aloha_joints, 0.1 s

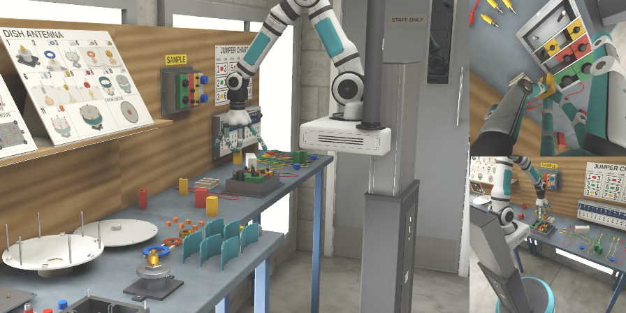R joints -5 20 125 1 35 -90, 482 37 153, 0 0 -100, -8 100 0, 9, tips 0 -13 147, 99 -32 140, 7 10 147, -7 10 147, -98 -31 140. Torso joints 778. Base. Camera -515 1938 540, 46 -87 -19, -88 -47 0
[-0.083, 0.348, 2.179, 0.009, 0.613, -1.577, 0.06, 0.000, -0.013, 0.147, 0.099, -0.032, 0.140, 0.007, 0.010, 0.147, -0.007, 0.010, 0.147, -0.098, -0.031, 0.140, 0.778, 0.000, 0.000, 0.000]

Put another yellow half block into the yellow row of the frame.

[-0.012, 0.327, 2.219, 0.008, 0.596, -1.639, 0.00, 0.000, -0.008, 0.144, 0.098, -0.032, 0.140, 0.005, 0.007, 0.145, -0.005, 0.007, 0.145, -0.098, -0.031, 0.140, 0.778, 0.000, 0.000, 0.000]
